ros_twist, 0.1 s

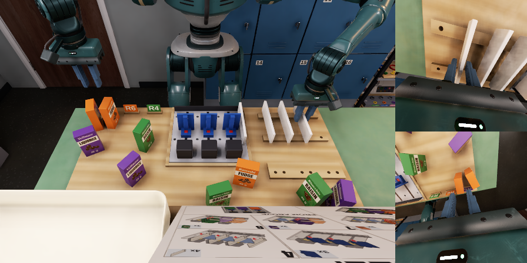R 400 -331 1044, -1 0 -100, 0 -100 0, 26. L 408 309 902, 0 0 -100, -1 -100 0, 21. Base. Camera 929 -23 1447, -65 -1 -76, 0 100 -1

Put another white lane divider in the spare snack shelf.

right_twist: {linear: {x: 0.000, y: 0.000, z: 0.000}, angular: {x: 0.00, y: 0.00, z: 0.00}}
right_gripper: {position: 0.026}
left_twist: {linear: {x: 0.001, y: 0.000, z: -0.004}, angular: {x: 0.00, y: 0.00, z: 0.00}}
left_gripper: {position: 0.000}
cmd_vel: {linear: {x: 0.000, y: 0.000}, angular: {z: 0.00}}
